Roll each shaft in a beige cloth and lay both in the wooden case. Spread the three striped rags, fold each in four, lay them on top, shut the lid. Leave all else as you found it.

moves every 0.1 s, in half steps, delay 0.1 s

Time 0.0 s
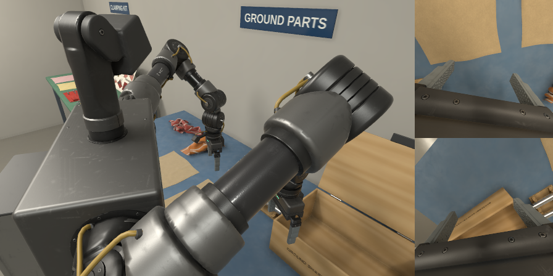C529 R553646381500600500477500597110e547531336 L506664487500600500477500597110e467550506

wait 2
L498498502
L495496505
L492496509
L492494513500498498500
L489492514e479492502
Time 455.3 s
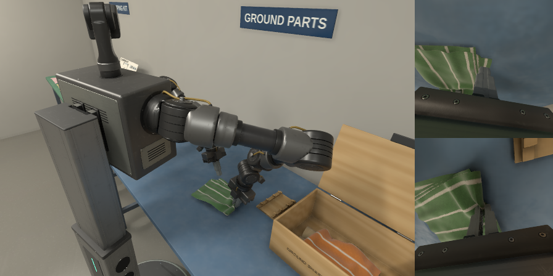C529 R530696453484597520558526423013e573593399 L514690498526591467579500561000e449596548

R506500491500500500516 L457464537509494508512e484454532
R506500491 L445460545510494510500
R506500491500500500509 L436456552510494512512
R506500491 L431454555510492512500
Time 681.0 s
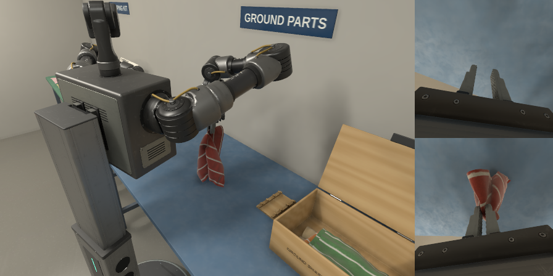C529 R504632501494599513568513428009e556546460 L407660571499600500579501438029e354562579

hold
hold
hold
hold
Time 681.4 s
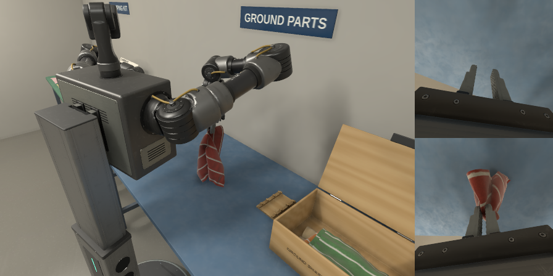C529 R504632501494599513568514428009e556546460 L407660571499600500579501438029e354563579

R486496500498496500500 L505502497500498500503
R468492498498492498500 L511504496500496500500
R452486497498488498500e460464531 L515504497500494500500
R441486498496488497500e451454536 L513506498500494500500
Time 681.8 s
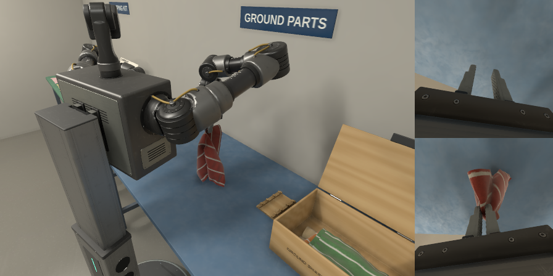C529 R500631501495599512570512430009e554545462 L408661571499600500580501440032e355563580

R437484499494486497500e446460541 L513506496500494500500
R437488499494486497500e448476543 L515506495500494500500
R441494502496488499500 L519504495500492500500
R446500505 L519506495500492500503
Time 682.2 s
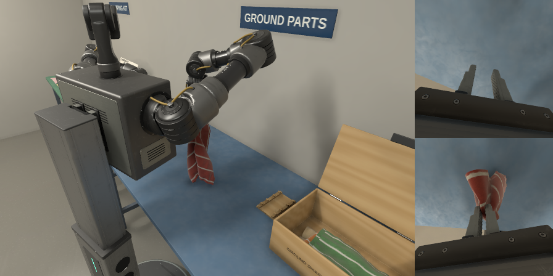C529 R488628501496600509577509437009e544538470 L411662570499600500582501443032e359564581

R450508509 L519506495500492500500
R452516516500498500500 L519506495500492500500
R466526522 L519506495500492498500
R483532527500500500500 L517506495500492498500
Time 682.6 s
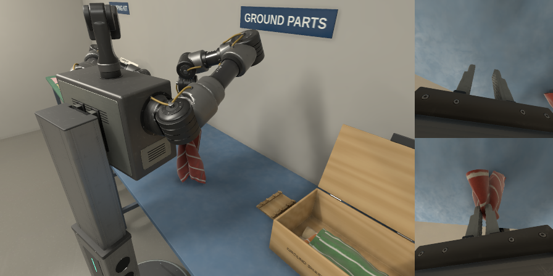C529 R478630503495600508579508439009e535538477 L415663569499600500585501448035e363565582

R503536531 L517506495500492500500
R515532531 L521504494500494500500
R523528532 L521504494500494500503
R526520535500500500500 L519506495500492500500
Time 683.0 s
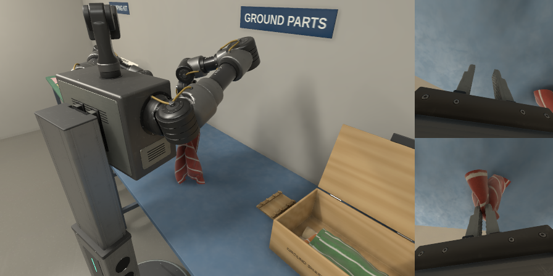C529 R478637509495600508578508438009e533544482 L419664568500600500588500452035e367565582

R526516535 L517506495500492500500
R528512537498500500500 L517506495500492500500
R530510538 L517506495500492500500
R532510538498500500500e498502502 L519506495500492500500
